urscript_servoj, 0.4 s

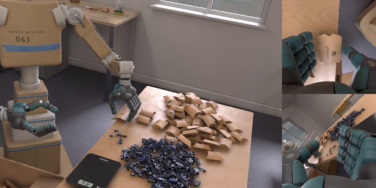R joints 27 9 71 97 -61 56, 659 -15 181, 41 91 0, 59 -27 -76, 50, tips 0 -40 180, 43 36 184, 14 36 184, -14 36 184, -43 36 184. L joints 12 40 103 39 -108 56, 451 431 40, 4 4 -100, -71 -70 -5, 79, tips 0 54 180, 43 -52 184, 14 -52 184, -14 -52 184, -43 -52 184. Torso joints 488. Camera 1932 -291 948, -79 44 -43, 43 90 12
servoj([0.4789, 0.1596, 1.2408, 1.6884, -1.0611, 0.9844]) # right
rq_move(173) # right
set_thumb([0.000, -0.040, 0.180]) # right
set_index([0.043, 0.036, 0.184]) # right
set_middle([0.014, 0.036, 0.184]) # right
set_ring([-0.014, 0.036, 0.184]) # right
set_little([-0.043, 0.036, 0.184]) # right
servoj([0.2100, 0.6942, 1.7935, 0.6852, -1.8828, 0.9778]) # left
rq_move(126) # left
set_thumb([0.000, 0.054, 0.180]) # left
set_index([0.043, -0.052, 0.184]) # left
set_middle([0.014, -0.052, 0.184]) # left
set_ring([-0.014, -0.052, 0.184]) # left
set_little([-0.043, -0.052, 0.184]) # left
set_torso([0.488])

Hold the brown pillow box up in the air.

servoj([0.1947, 0.6711, 1.7777, 0.6533, -1.8526, 0.9575]) # left
rq_move(125) # left
set_index([0.043, -0.051, 0.184]) # left
set_middle([0.014, -0.051, 0.184]) # left
set_ring([-0.014, -0.051, 0.184]) # left
set_little([-0.043, -0.051, 0.184]) # left
